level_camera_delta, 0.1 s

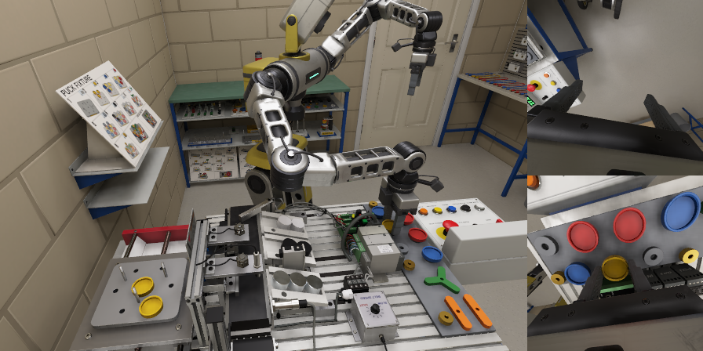R 330 565 634, 0 100 0, 9 0 -100, 45. L 526 323 1083, 0 100 0, 53 0 85, 110. Base. Camera 1485, -2 53 85, 100 4 0

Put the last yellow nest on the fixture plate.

R500467500500500500491 L500500500 B500500500
